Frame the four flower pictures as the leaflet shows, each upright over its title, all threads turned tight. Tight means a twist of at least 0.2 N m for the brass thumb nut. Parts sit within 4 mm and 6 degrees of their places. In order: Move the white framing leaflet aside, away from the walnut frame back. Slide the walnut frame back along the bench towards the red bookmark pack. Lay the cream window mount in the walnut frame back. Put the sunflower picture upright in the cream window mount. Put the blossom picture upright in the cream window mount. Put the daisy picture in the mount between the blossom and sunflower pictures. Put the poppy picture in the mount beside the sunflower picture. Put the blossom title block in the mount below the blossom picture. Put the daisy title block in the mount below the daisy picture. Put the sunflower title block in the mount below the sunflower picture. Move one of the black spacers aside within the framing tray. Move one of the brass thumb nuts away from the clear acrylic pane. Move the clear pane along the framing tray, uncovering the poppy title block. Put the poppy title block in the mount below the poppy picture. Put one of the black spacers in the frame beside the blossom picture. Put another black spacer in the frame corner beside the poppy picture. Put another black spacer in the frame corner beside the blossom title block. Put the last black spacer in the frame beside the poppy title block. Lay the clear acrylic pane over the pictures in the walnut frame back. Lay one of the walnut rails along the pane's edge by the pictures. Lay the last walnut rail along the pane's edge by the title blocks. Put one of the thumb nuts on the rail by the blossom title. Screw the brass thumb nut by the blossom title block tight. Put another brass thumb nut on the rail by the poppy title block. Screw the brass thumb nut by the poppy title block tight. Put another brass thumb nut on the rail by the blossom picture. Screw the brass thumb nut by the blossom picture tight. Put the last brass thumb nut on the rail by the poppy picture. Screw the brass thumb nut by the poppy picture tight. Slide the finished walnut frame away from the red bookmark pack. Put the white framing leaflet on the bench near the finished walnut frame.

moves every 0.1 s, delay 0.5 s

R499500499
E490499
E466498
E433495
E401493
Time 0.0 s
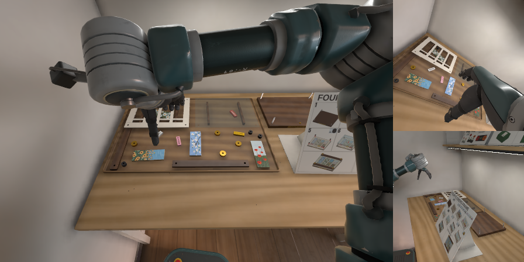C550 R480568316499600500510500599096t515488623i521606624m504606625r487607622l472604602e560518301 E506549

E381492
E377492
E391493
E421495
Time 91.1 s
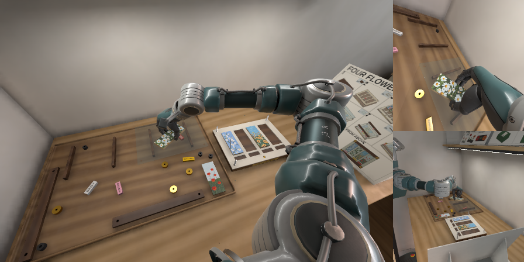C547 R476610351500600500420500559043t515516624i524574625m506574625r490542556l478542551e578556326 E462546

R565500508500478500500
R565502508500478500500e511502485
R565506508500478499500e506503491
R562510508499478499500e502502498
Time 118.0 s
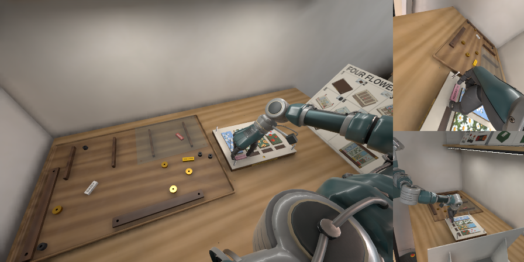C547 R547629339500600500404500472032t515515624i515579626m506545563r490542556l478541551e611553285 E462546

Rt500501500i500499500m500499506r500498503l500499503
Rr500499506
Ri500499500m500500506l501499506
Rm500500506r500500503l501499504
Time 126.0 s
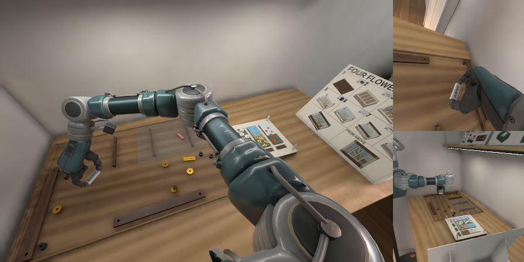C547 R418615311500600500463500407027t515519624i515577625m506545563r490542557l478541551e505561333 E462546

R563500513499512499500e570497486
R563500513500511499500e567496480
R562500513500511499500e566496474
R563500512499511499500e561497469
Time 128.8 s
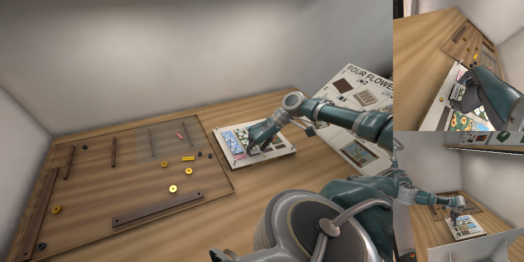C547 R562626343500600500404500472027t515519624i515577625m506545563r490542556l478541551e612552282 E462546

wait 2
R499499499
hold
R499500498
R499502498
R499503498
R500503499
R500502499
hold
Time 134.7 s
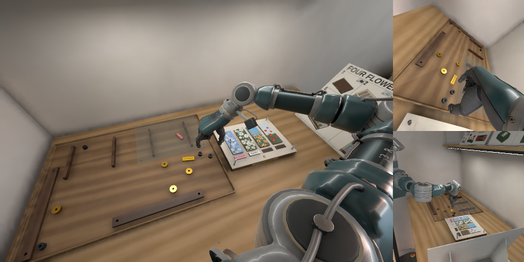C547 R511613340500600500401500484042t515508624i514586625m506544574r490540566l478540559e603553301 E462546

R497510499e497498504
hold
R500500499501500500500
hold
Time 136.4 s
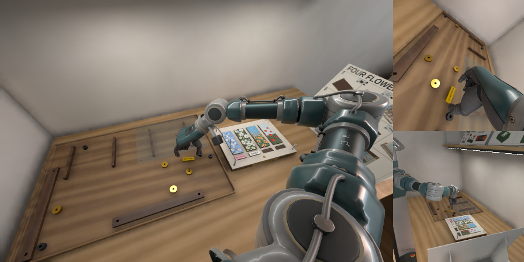C547 R493625339500600500401500489042t515508624i514586625m506544574r490540566l478540559e591557316 E462546

R500503499t500504500i500495500
Rt500503500i500495500
Rt500503500i500495500
Rt501504500i501495500
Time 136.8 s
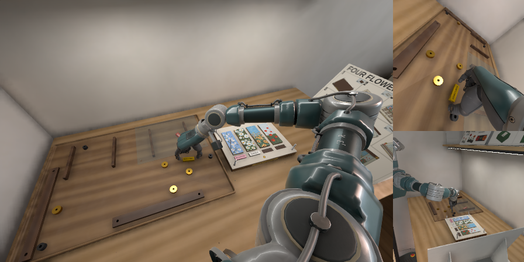C547 R494632339500600500401500489041t515508624i514585625m506544574r490540566l478540559e590558316 E462546

Rt501504500i501495500
R500501498t500504500i500495500
Rt500500499i500499500
Rt500504499i500495499r500500499
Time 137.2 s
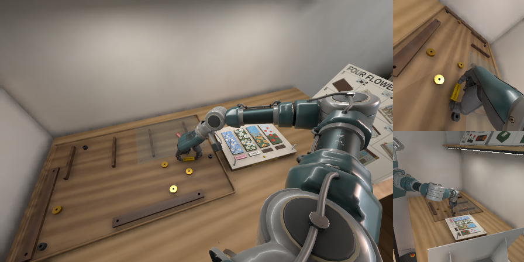C547 R494633339500600500401500489033t515513624i514579625m506544574r490540566l478540559e589558317 E462546

Rt500509499i501491499m500500497r500500497l501500498
Rt501512499i502488498
Rm500500497r500500497l501501497
Rt501511499i502487498m500500497r500500497
Ri501488498m500500497r500500497l500500498
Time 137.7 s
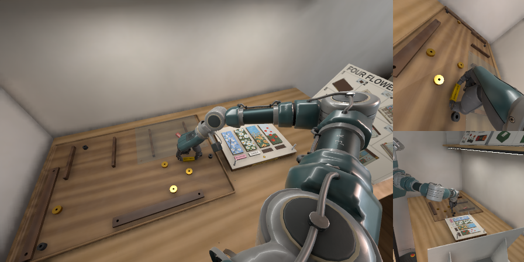C547 R494633339500600500401500489029t515515624i515576626m506544574r490540566l478540559e589558317 E462546

Rm500500497r500500497l500500498
Rm500500497l500500498
R500499498m500500497r500501497l500501498
R500492498
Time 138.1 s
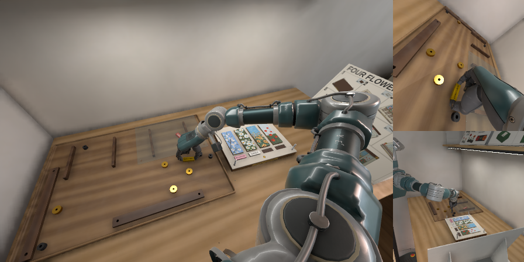C547 R494633339499600500401499490027t515517624i515575625m506544571r490540563l479540557e589558317 E462546

R500482499m500500497r500501498l500501498
R502473499
R507469500
R518468500m500501499r500501499l500500499
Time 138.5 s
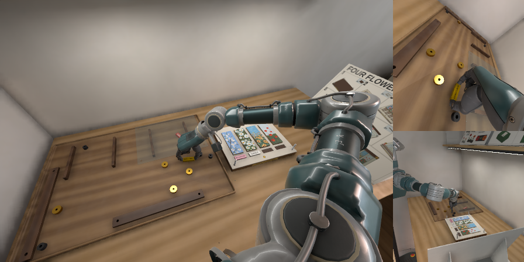C547 R494633339500600500401500489027t515517624i515575625m506544567r490540560l479540554e589558317 E462546

R530470502500498500500
R541474503500497500500
R549479504500497500500r499501499
R555486505499497499500
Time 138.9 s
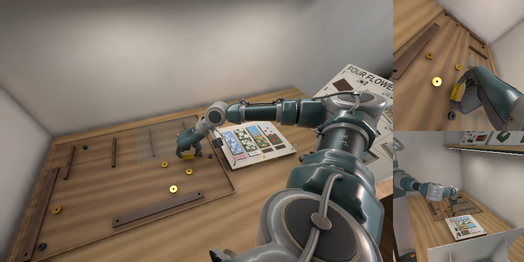C547 R494627339500600500401500489027t515517624i515575625m506544564r490541557l478542552e591557315 E462546

R558491506499497499500e522498466
R560496506500496500500
R561499506500496500500
R561501505500497499500
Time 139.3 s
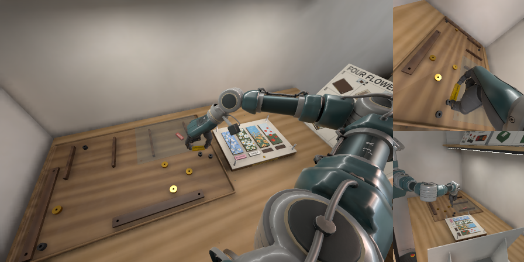C547 R504615340500600500401500488028t515517624i515575625m506545563r490542556l478542551e600554306 E462546

R561502505500497499500
R561504506500496499500
R560507506499496499500e503502492
R555512506499497499500e502505495
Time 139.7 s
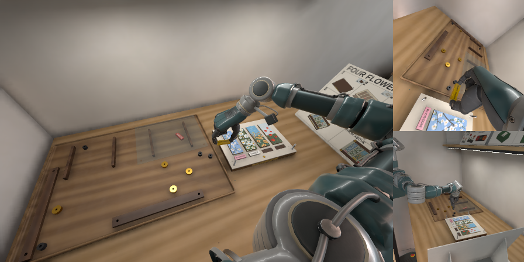C547 R531610343499600500402499482028t515517624i515575625m506545563r490543556l478542551e609552291 E462546

R548518505500497499500e500503500
R529524502
R510526500
R500524500
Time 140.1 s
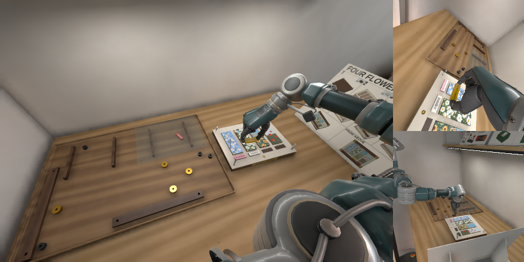C547 R554610345499600501402499478028t515517624i515575625m506545563r490543556l478542551e613551281 E462546

R499519500
R499510499
R499503499
hold
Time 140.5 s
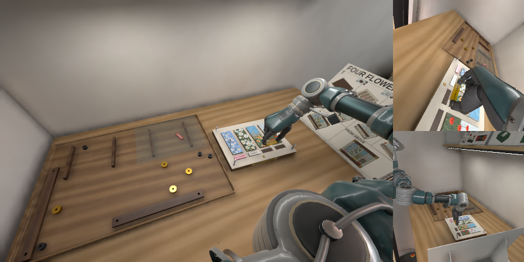C547 R577618347499600500404499474028t515517624i515575625m506545563r490543556l478542551e613552280 E462546

hold
hold
hold
hold
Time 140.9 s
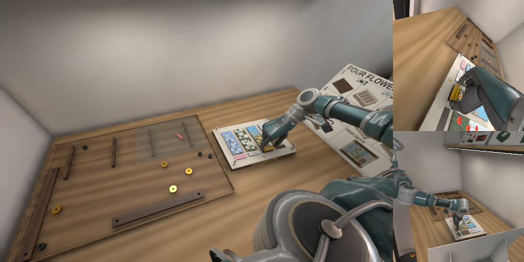C547 R577626347500600500404500473028t515517624i515575625m506545563r490543556l478542551e612553282 E462546

R499499500
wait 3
R499501499500499500500
R498503499
R498504499500499500500
R499503499
R500502499
hold
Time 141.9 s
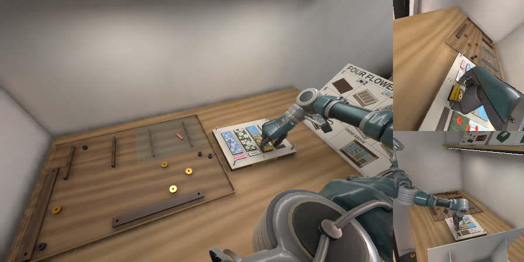C547 R577626348500600500404500473028t515517624i515575625m506545563r490543556l478542551e612553282 E462546

hold
hold
R499500499
Rt501509499i501491499
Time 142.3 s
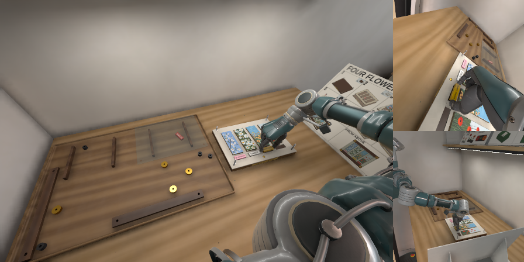C547 R577628348500600500404500472028t515517624i515575625m506545563r490543556l478542551e612553283 E462546

R499500499t500503500i500497500
Rt500499500i500501500
Rt500499500i500501500
Rt500498500i500502500
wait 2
R498500498i500501500m500499502r500499502l500499501
Rm500499505r500498503
R501499499m500499505r500498503l500500501
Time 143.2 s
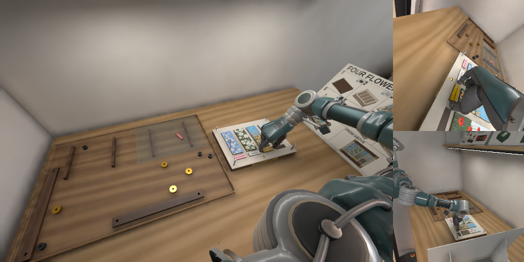C547 R577628348500600500404500472030t515515624i515577625m506545563r490543556l478542551e612553283 E462546

R504499501r500500502l501500501
R502499500m500500503r500500502l501500501
R497499499m500500504r500500502l501498505
Rm500500504r500500502
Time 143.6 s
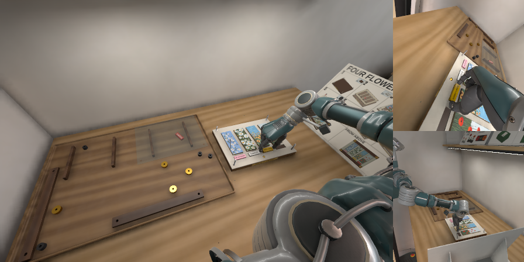C547 R577628347500600500404500472032t515514624i515578625m506544563r490542556l478541551e612553283 E462546

Rm500500503r500500502
Rm500500502r500500502l500500503
Rm500500502r500500502
R499498499r500500502l501500502
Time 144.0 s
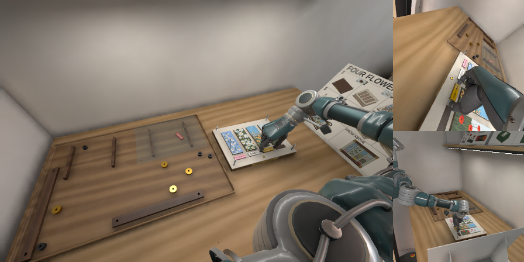C547 R578628348500600500404500472032t515514624i515579625m506543568r490541559l478541553e612553283 E462546

R499490499r500500502
R499480499t500503500i500497500r500500502
R497472499t500505500i500495500
R491470499500501500500t500505500i500495500
R472474500500503500500t500505500i500495500
